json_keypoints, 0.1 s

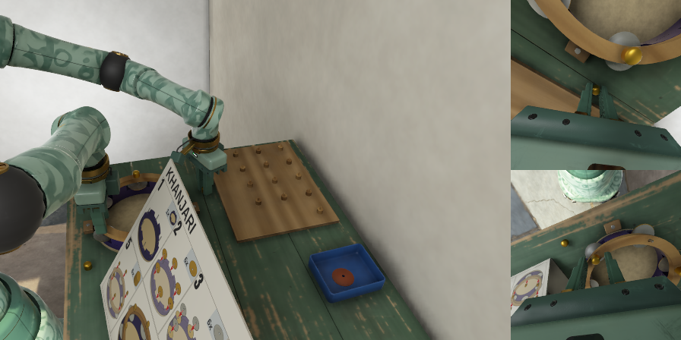R 358 34 64, 0 0 -100, -20 98 0, 32. L 542 210 14, 0 -1 -100, -67 75 0, 14. Base. Camera 636 -555 676, 2 79 -62, 100 2 6
{"right": {"points": [358.4, 34.2, 183.8, 363.4, 8.9, 63.8, 352.9, 59.8, 63.9]}, "left": {"points": [542.1, 211.3, 133.8, 530.7, 223.0, 13.7, 553.1, 198.0, 13.8]}, "base": [0.0, 0.0, 0.000]}

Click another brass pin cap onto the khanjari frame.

{"right": {"points": [358.2, 34.2, 187.1, 363.2, 9.0, 67.1, 352.7, 59.9, 67.2]}, "left": {"points": [541.5, 211.6, 139.7, 534.8, 218.3, 19.7, 548.1, 203.4, 19.7]}, "base": [0.0, -0.1, 0.000]}
